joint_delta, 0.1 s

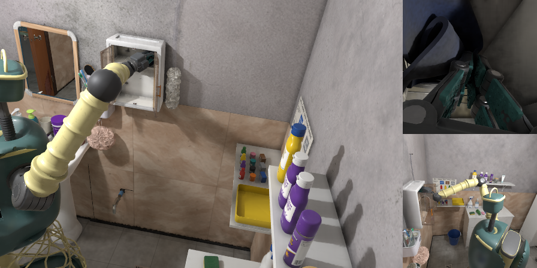R joints 149 10 55 103 23 57 37, 797 182 1519, 93 28 24, -23 -7 97, 5. Torso joints 631. Base. Camera 14 -1268 2110, 52 65 -55, 82 -57 11

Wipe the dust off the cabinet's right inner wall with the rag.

R505495497502516515495499 B500500500
